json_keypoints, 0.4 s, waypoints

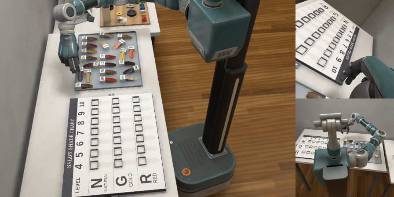R 590 -128 140, -7 0 -100, 29 96 -2, 35, tips 15 22 124, 23 72 125, 6 72 125, -10 41 66, -22 39 60. Base. Camera 669 978 1070, -23 -65 -73, -94 34 0
{"arm": {"points": [597.9, -128.7, 259.9, 581.8, -154.4, 140.6, 597.6, -101.9, 139.8], "thumb": [15.1, 22.2, 124.2], "index": [23.3, 71.6, 125.2], "middle": [5.9, 72.4, 125.1], "ring": [-10.1, 40.6, 66.0], "little": [-21.6, 39.0, 59.7]}, "base": [0.0, 0.0, 0.000]}

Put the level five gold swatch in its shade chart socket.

{"arm": {"points": [598.8, -163.6, 230.9, 590.6, -191.1, 111.3, 604.3, -138.2, 110.6], "thumb": [15.1, 22.6, 124.3], "index": [23.4, 71.2, 125.3], "middle": [5.9, 71.6, 125.2], "ring": [-10.2, 40.9, 66.2], "little": [-21.4, 39.1, 59.7]}, "base": [-0.2, -0.1, 0.000]}
